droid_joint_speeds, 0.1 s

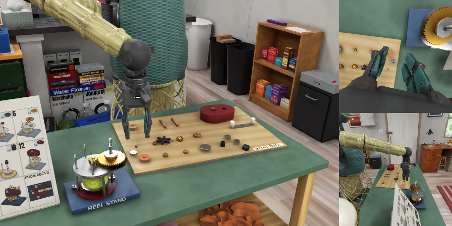R joints 114 20 57 86 -65 -69 48, 821 -14 139, 1 -1 -100, 14 -99 1, 46. Torso joints 550. Camera 1755 49 631, -91 3 -42, 3 100 2

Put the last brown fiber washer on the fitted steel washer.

[-0.18, -0.02, 0.00, 0.23, -0.26, 0.19, -0.66, 0.59, -0.008]
